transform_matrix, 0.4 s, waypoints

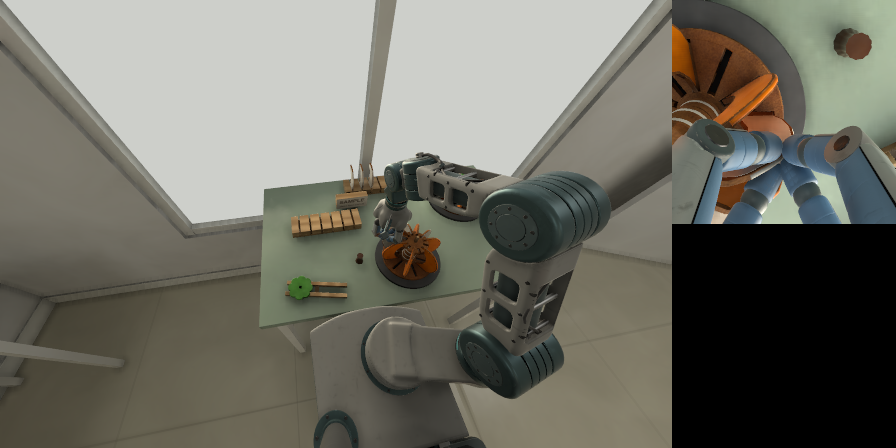R 397 -95 107, 3 -4 -100, 98 21 2, 5, tips 0 -15 157, 11 0 158, 0 9 159, -14 0 157. Base. Camera 13 149 725, 59 -11 -80, -18 -98 0
matrix: -0.204 0.979 0.025 0.397 0.978 0.205 -0.043 -0.095 -0.047 0.016 -0.999 0.107; gripper: 0.005; thumb: 0.000 -0.015 0.157; index: 0.011 0.000 0.158; middle: 0.000 0.009 0.159; ring: -0.014 0.000 0.157
base: 0.000 0.000 0.000

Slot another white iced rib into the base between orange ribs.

matrix: -0.204 0.979 0.025 0.397 0.978 0.205 -0.043 -0.095 -0.047 0.016 -0.999 0.104; gripper: 0.000; thumb: 0.000 -0.011 0.155; index: 0.004 0.000 0.155; middle: 0.000 0.001 0.155; ring: -0.009 -0.001 0.155
